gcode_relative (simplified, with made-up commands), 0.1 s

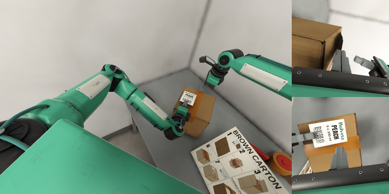R 687 -39 297, 1 22 -98, 100 -6 0, 0. L 602 16 233, 99 -5 -15, 15 0 99, 0. Base. Head 26 50. Camera 126 34 794, 57 28 -77, 44 -90 0

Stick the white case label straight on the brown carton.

T1 G91 G1 X1.4 Y17.7 Z-10.7 A0.1 B0.1 C0.2 S0.0
T2 G91 G1 X-0.3 Y0.1 Z-0.7
